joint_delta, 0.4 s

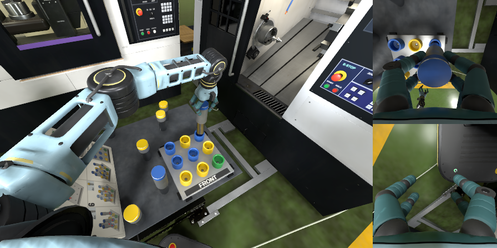R joints 8 15 -114 32 6 -15 17, 87 -235 508, 0 0 -100, 0 100 0, 63, tips 19 -40 131, 19 40 131, -19 40 131, -19 -40 131. L joints 90 11 -94 53 -95 86 -3, 613 98 1059, 9 9 -99, 71 -71 0, 28, tips 19 22 130, 19 -23 131, -19 -24 131, -19 23 131. Torso joints 811. Base. Head 17 49. Camera 130 21 1508, 63 20 -75, 30 -96 0

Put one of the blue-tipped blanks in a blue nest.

R499499501497498501501501t500501500i500500500m500500500r500500500 L498496499495497494499485t499477490i500536480m500538480r500463481 B500500500
